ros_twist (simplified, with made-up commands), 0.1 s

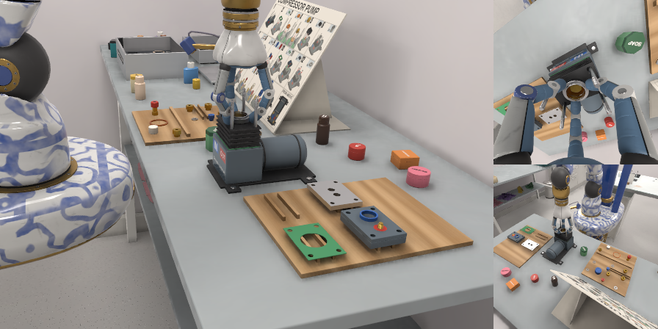R 419 16 121, 1 1 -100, 83 56 1, 35, tips 0 -26 146, 22 13 146, -22 13 146. Base. Camera 167 -825 406, 28 87 -40, 96 -29 3

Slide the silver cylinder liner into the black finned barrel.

twist: {linear: {x: 0.000, y: 0.000, z: 0.000}, angular: {x: 0.00, y: 0.00, z: 0.00}}
gripper: {position: 0.022}
thumb: {thumb_x: 0.000, thumb_y: -0.065, thumb_z: 0.020}
index: {index_x: 0.080, index_y: 0.045, index_z: 0.035}
middle: {middle_x: -0.085, middle_y: 0.045, middle_z: 0.035}
cmd_vel: {linear: {x: 0.000, y: 0.000}, angular: {z: 0.00}}
